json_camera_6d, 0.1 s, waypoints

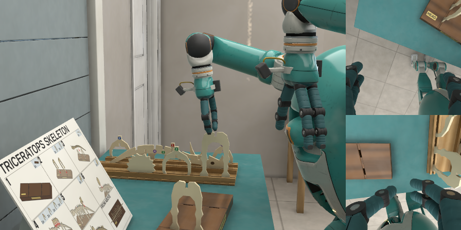R 106 35 1324, 15 98 16, 21 -19 96, 22, tips 0 -20 146, 12 19 146, -12 19 146. L 231 30 860, 0 98 19, -18 -19 97, 126, tips 0 75 145, 12 -74 147, -12 -74 147. Base. Camera 485, 0 -98 -18
{"right": {"position": [0.106, 0.035, 1.324], "rotation": [-0.966, 0.106, 0.236, 0.213, -0.193, 0.958], "gripper": 0.022, "thumb": [0.000, -0.020, 0.146], "index": [0.012, 0.019, 0.146], "middle": [-0.012, 0.019, 0.146]}, "left": {"position": [0.231, 0.030, 0.860], "rotation": [-0.984, 0.039, -0.175, -0.179, -0.189, 0.965], "gripper": 0.126, "thumb": [0.000, 0.075, 0.145], "index": [0.012, -0.074, 0.147], "middle": [-0.012, -0.074, 0.147]}, "base": [0.000, 0.000, 0.000]}

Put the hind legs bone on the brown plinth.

{"right": {"position": [0.124, 0.016, 1.395], "rotation": [-0.961, 0.151, 0.232, 0.202, -0.190, 0.961], "gripper": 0.022, "thumb": [0.000, -0.020, 0.146], "index": [0.012, 0.019, 0.146], "middle": [-0.012, 0.019, 0.146]}, "left": {"position": [0.231, 0.030, 0.860], "rotation": [-0.984, 0.033, -0.175, -0.178, -0.179, 0.967], "gripper": 0.126, "thumb": [0.000, 0.075, 0.145], "index": [0.012, -0.074, 0.147], "middle": [-0.012, -0.074, 0.147]}, "base": [0.000, -0.001, -0.001]}
